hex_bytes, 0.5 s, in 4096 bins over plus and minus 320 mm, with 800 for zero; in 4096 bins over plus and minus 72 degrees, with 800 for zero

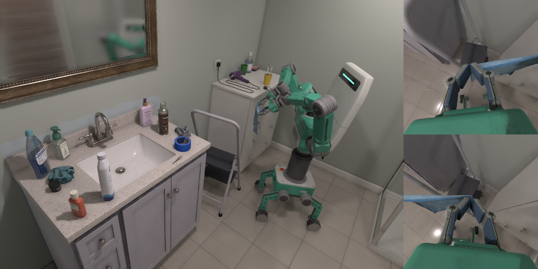R 505 771 1735, -69 72 5, 23 15 96, 3. L 482 769 1570, -69 69 21, 12 -17 98, 2. Base. Camera 1742, 4 53 85, 100 -7 0

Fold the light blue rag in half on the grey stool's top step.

7BC90FAB86E9793815FFF705892A8181287E7EBFEE800800800
